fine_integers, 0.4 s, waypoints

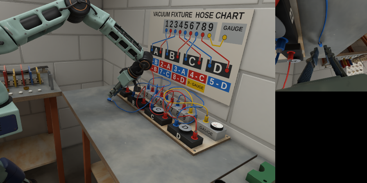R 572 57 903, -14 65 -75, -98 -21 0, 24. Base. Camera -4 -705 1287, 66 66 -36, 72 -69 6
57200,5718,90312,-20081,16201,7664,2357,0,0,0

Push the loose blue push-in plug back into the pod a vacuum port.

56984,6724,87700,-20095,16074,7754,2300,-9,5,-1
